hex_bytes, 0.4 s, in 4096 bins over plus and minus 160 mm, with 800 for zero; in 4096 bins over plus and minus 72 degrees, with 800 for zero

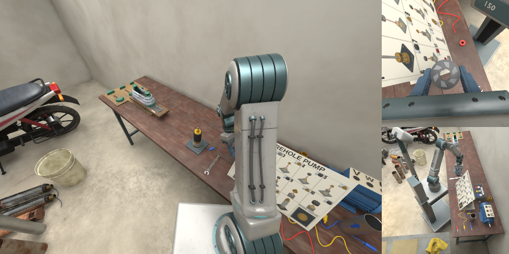R 229 593 391, 32 85 -42, -80 0 -61, 51. Base. Camera 793, 0 73 69, 100 0 0

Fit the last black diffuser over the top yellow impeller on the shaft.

41B8B552481B7FE7D39C6800800800
